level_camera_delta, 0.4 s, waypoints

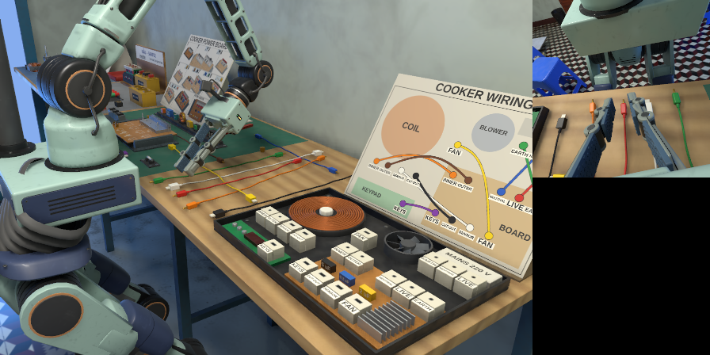R -179 386 1028, -55 64 -53, -70 0 72, 25. Base. Camera 1257, 0 38 93, 100 0 0

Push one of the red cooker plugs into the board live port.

R497546489500517501500 B500500500
